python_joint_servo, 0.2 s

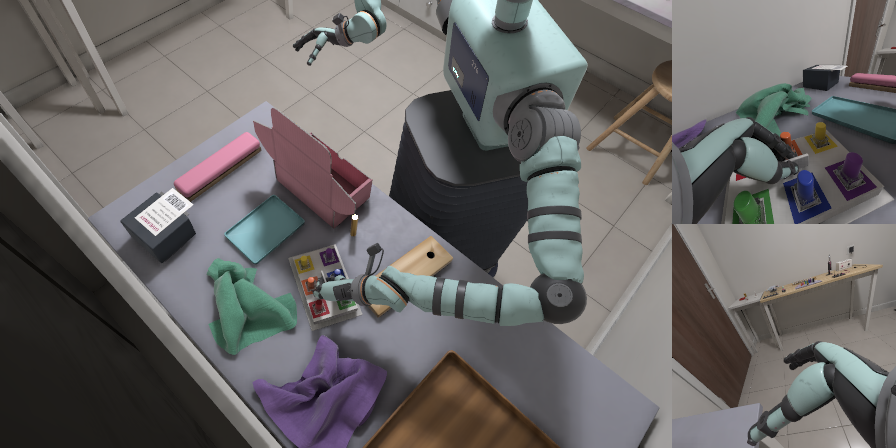R joints -66 132 41 144 43 -98 -117, 413 -333 155, 81 24 -54, 17 -97 -18, 81, tips 13 -10 103, 18 89 104, 3 90 105. L joints 23 74 -36 104 75 -26 59, 504 299 39, 9 -61 -79, -99 -14 0, 0, tips 13 -33 104, 19 -44 106, 3 -46 105. Torso joints 220. Base. Camera 607 702 988, -15 -49 -86, -97 25 3
right.servo_j([-1.156, 2.297, 0.708, 2.512, 0.748, -1.711, -2.041])
right.gripper.move(0.081)
right.move_thumb(0.013, -0.010, 0.103)
right.move_index(0.018, 0.089, 0.104)
right.move_middle(0.003, 0.090, 0.105)
left.servo_j([0.400, 1.291, -0.622, 1.820, 1.314, -0.449, 1.027])
left.gripper.move(0.000)
left.move_thumb(0.013, -0.033, 0.104)
left.move_index(0.019, -0.044, 0.106)
left.move_middle(0.003, -0.046, 0.105)
torso.move(0.220)
base.move(0.000, 0.000, 0.000)

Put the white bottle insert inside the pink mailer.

left.move_thumb(0.014, -0.047, 0.100)
left.move_index(0.016, -0.033, 0.102)
left.move_middle(0.003, -0.042, 0.103)
